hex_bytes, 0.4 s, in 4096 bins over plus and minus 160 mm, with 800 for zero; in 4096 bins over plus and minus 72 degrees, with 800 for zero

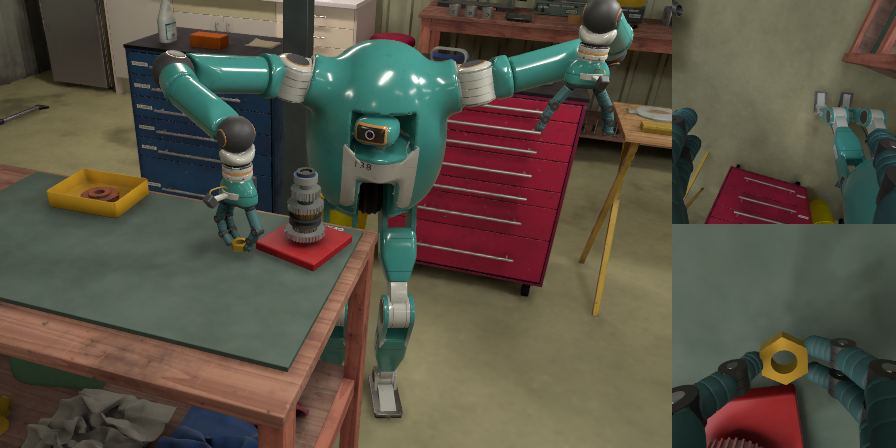R -174 640 1090, 0 100 -1, -78 1 62, 30, tips 0 -24 145, 12 23 146, -12 23 146. L 545 420 1268, 0 100 1, -100 0 0, 126, tips 0 75 145, 12 -74 147, -12 -74 147. Base. Camera 698, 2 48 88, 100 -4 0

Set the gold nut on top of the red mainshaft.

7987C83867FB80856DE11800800800800800800800800800800800800800800800000800800800800800800800800800800800800
